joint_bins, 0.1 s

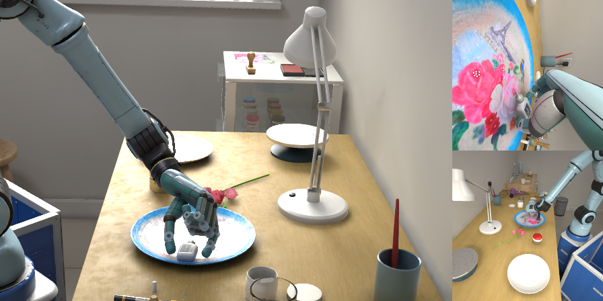R joints -64 -13 37 122 -84 54 78, 597 270 28, 43 -59 -68, 81 59 0, 33, tips 17 21 148, 18 91 149, 7 52 88, -12 48 78, -26 47 71. Camera 1479 -583 727, -63 68 -37, 73 69 3

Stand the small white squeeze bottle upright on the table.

128 128 128 128 128 128 128 71 128 130 128 128 127 128 128 128 128 128 128 128 128 128 128
